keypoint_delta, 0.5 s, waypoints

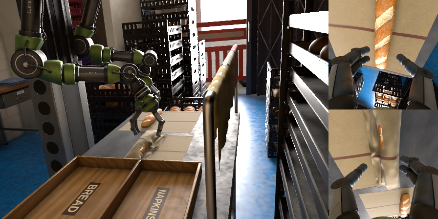R -98 393 1021, -8 100 2, -96 -8 28, 73, tips 0 -46 145, 12 45 146, -12 44 147. L -106 384 1417, 20 98 -6, -94 21 27, 60, tips 0 39 145, 12 -38 147, -12 -38 146. Base. Camera 470, -2 29 96, 100 8 0

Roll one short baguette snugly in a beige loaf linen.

R436507519582457474580525476t500500500i500500501m500500500 L500500500496501501504499499t500500499i500500500m500500500 B500500500
